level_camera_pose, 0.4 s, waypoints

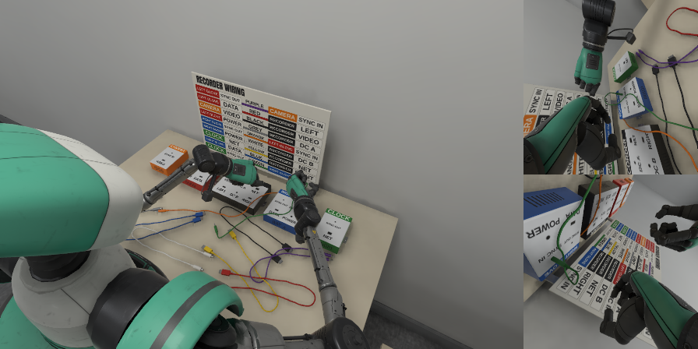R 149 728 707, 59 18 78, -80 0 60, 11, tips 18 29 106, 18 66 108, 6 44 74, -10 40 66, -21 39 60. L -55 734 693, 5 88 47, -99 0 10, 10, tips 17 -29 107, 18 -65 108, 6 -44 74, -10 -40 66, -21 -39 60. Base. Camera 917, -1 70 71, 100 1 0
R537682427559518578420500560011t500500500i500500500m500500500r500500500l500500500 L486684423505588547401500510010t500500500i500500500m500500500r500500500l500500500 B500500500

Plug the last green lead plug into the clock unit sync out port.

R538682426559518579420499560011t500499500l499499500 L487684423505588548401500511011i499500500 B500510501
